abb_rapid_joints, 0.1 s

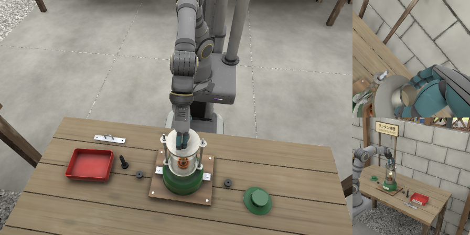R joints 45 12 48 94 -13 41 6, 549 -1 285, 0 0 -100, 100 1 0, 39, tips 13 13 104, 18 64 105, 4 65 105. Torso joints 476. Base. Camera 907 44 868, -59 -11 -80, -15 99 -2
MoveAbsJ [44.6,12.4,48.1,94.3,-13.1,40.9,6.3], vmax, fine, tool0;
g_MoveTo 39.0;
Set_thumb [13.3,12.9,104.3];
Set_index [17.6,64.5,105.4];
Set_middle [3.8,64.6,105.4];
Set_torso [475.7];
Set_base [0.0,0.0,0.0];

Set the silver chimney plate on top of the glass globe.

MoveAbsJ [44.1,12.3,47.6,95.7,-14.0,38.9,7.6], vmax, fine, tool0;
g_MoveTo 24.0;
Set_thumb [14.5,24.8,102.7];
Set_index [17.9,57.1,104.5];
Set_middle [3.2,60.4,104.5];
Set_base [0.1,-0.1,0.0];
